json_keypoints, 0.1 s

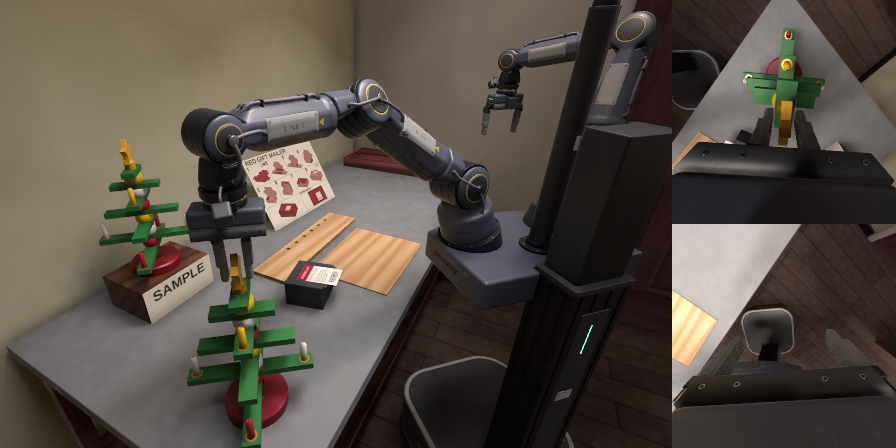R 407 -180 377, 0 0 -100, 0 -100 0, 110. L -137 745 322, 0 0 -100, 11 99 0, 28. Base. Camera -652 720 656, 86 -24 -45, -28 -96 -1
{"right": {"points": [406.7, -179.5, 496.7, 406.6, -114.6, 376.7, 406.5, -244.6, 376.8]}, "left": {"points": [-136.9, 745.1, 441.6, -134.3, 769.1, 321.6, -139.5, 721.4, 321.5]}, "base": [0.0, 0.0, 0.000]}

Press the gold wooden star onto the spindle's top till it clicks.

{"right": {"points": [406.8, -179.4, 496.6, 406.6, -114.4, 376.7, 406.5, -244.4, 376.6]}, "left": {"points": [-136.7, 745.7, 455.5, -134.1, 769.5, 335.5, -139.3, 721.9, 335.5]}, "base": [0.1, -0.1, 0.000]}
